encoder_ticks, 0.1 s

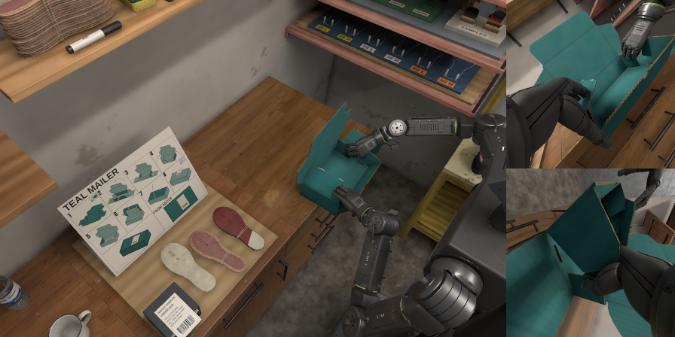R joints 43 70 -64 97 117 -28 -114, 540 -289 951, 71 4 -71, -5 100 0, 0, tips 14 31 104, 18 41 104, 4 42 105, -10 41 102, -23 41 92. L joints 15 15 -56 129 -16 -73 42, 416 -52 993, 39 -22 -90, -84 31 -44, 81, tips 12 11 103, 16 -90 104, 3 -90 105, -11 -90 102, -24 -88 86. Torso joints 802. Base. Camera 222 696 2082, 39 -47 -79, -76 -65 1
2536,2842,1324,3154,3382,1732,748,0,14,31,104,18,41,104,4,42,105,-10,41,102,-23,41,92,2215,2216,1416,3513,1863,1221,2529,81,12,11,103,16,-90,104,3,-90,105,-11,-90,102,-24,-88,86,802,0,0,2048

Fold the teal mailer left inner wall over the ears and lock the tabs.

2532,2835,1325,3143,3389,1729,741,0,20,53,94,17,32,100,4,38,103,-9,37,100,-23,41,92,2188,2174,1396,3469,1766,1217,2567,81,12,11,103,18,-89,105,3,-90,105,-11,-90,102,-24,-88,86,802,0,0,2048
